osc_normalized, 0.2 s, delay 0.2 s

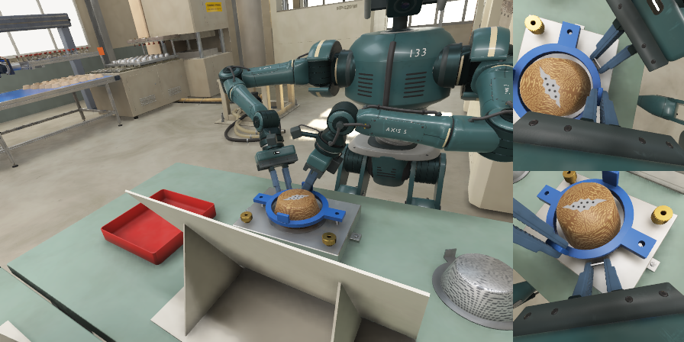R 418 -206 48, 41 41 -82, 71 -71 0, 21. L 410 -137 77, -1 -42 -91, -100 -1 1, 7. Base. Camera 1037 129 478, -74 -50 -45, -51 85 -11

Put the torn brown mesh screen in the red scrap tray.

[0.000, 0.000, 0.000, 0.000, 0.000, 0.000, 1.00, -0.003, 0.006, 0.105, -0.001, -0.005, 0.000, 1.00, 0.000, 0.000, 0.000]
